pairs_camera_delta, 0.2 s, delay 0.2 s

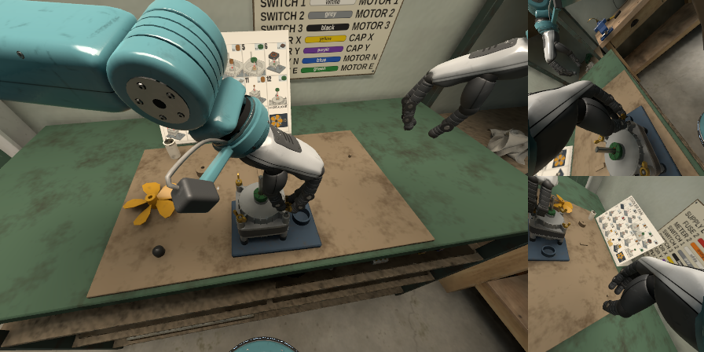R 288 -91 347, 0 67 75, -71 -52 47, 24, tips 15 28 125, 23 66 126, 6 67 126. L 36 42 300, -1 67 74, -97 18 -18, 3, tips 15 -38 124, 24 -55 126, 7 -56 125. Base. Head 0 48. Camera 399, 0 -67 -74

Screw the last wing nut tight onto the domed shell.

R: position x=+0 y=+0 z=+0 thumb thumb_x=+0 thumb_y=+0 thumb_z=+0 index index_x=+0 index_y=+0 index_z=+0 middle middle_x=+0 middle_y=+0 middle_z=+0 | L: position x=+0 y=+3 z=+3 rotation rx=+0.0 ry=-0.5 rz=-0.6 grip=-3 thumb thumb_x=+2 thumb_y=-9 thumb_z=-3 index index_x=-1 index_y=+5 index_z=-2 middle middle_x=+0 middle_y=+4 middle_z=-2 | base forward=+0 left=+0 turn_left=+0.0
